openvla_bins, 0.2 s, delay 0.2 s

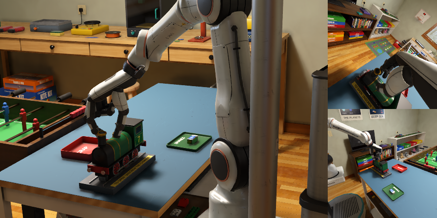R -166 69 1590, 3 95 30, -99 0 11, 28, tips 21 42 177, 34 91 178, 9 91 177, -14 57 94, -30 55 84. Base. Camera 1482, -3 -95 -30

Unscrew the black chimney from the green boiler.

122 130 123 128 128 128 51 128 128 128 128 128 128 128 128 128 128 128 128 128 128 128 128 128 128
